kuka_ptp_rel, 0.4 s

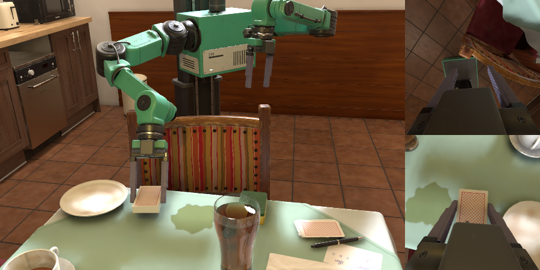R joints 57 82 -76 95 50 -51 66, 525 -529 49, 47 -33 -82, -58 -81 0, 61. L joints 95 21 -76 100 -85 96 -99, 347 -52 205, 7 -15 -99, 1 -99 15, 64. Torso joints 668. Camera 1276 -830 557, -78 48 -40, 53 85 -3

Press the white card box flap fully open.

R: PTP_REL {A1 3.21, A2 6.00, A3 4.56, A4 10.22, A5 7.63, A6 -0.49, A7 -8.29}
R: GRIP(57.1)
L: PTP_REL {A1 -3.99, A2 0.32, A3 2.27, A4 1.06, A5 -7.58, A6 -14.32, A7 1.55}
L: GRIP(48.0)
